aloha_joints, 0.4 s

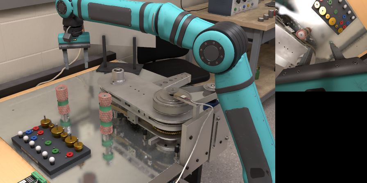R joints 49 20 69 0 90 46, 586 -604 283, 0 0 -100, 100 -8 0, 60. Base. Camera 641 541 730, -22 -87 -45, -97 25 0
[0.858, 0.356, 1.208, 0.002, 1.577, 0.796, 0.55, 0.000, 0.000, 0.000]

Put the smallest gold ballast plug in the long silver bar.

[0.858, 0.355, 1.208, 0.003, 1.577, 0.797, 0.55, 0.004, 0.007, 0.001]
